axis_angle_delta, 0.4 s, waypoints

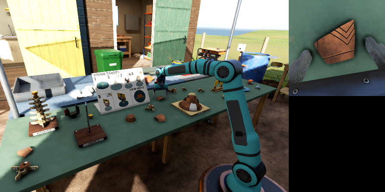R 822 -95 14, -10 7 -99, 54 84 0, 99. Base. Camera 52 922 599, 63 -66 -41, -71 -70 3

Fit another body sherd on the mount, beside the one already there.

position: -0.1 -0.1 0.0; gripper: 5.8
base: 0.0 0.0 0.0
